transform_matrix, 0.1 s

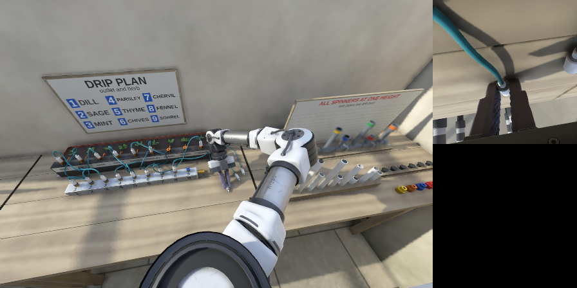R 598 -113 16, -70 -12 -70, 17 -99 0, 12. Base. Head -9 46. Camera 249 -12 658, 68 -11 -72, -15 -99 0
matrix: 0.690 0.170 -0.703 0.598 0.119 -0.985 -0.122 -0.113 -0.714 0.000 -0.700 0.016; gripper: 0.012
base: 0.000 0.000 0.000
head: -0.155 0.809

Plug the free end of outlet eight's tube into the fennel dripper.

matrix: 0.692 0.167 -0.702 0.597 0.117 -0.986 -0.120 -0.113 -0.713 0.001 -0.702 0.013; gripper: 0.000
